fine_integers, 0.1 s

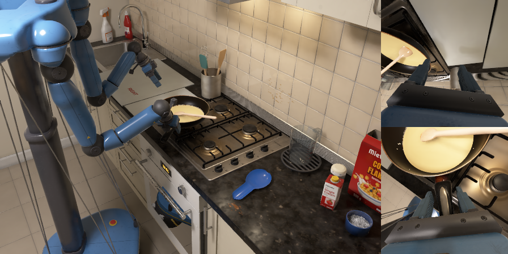R 473 26 94, 19 52 -83, 94 -33 0, 56. L 416 393 173, 50 -2 -87, 3 100 0, 70. Base. Camera 458 -1449 1066, 6 84 -55, 100 -8 -2
47330,2617,9370,-22237,-15763,-6728,5587,41580,39277,17274,432,26186,-137,6977,0,0,0

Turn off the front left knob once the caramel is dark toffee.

46682,805,12810,-22236,-15765,-6725,5587,41586,39285,17298,432,26184,-135,6977,-6,-4,0
